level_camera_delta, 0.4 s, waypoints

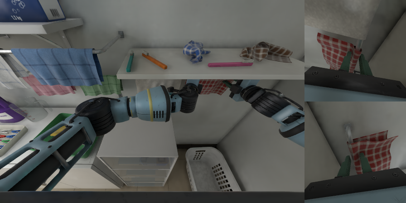R 388 272 462, -14 8 99, 1 100 -8, 28. L 214 273 464, 42 9 90, 5 -100 8, 24. Base. Head 0 43. Camera 1398, 0 68 73, 100 0 0

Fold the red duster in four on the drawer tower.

R499500500500500500494 L500500500500499499494 B500500500
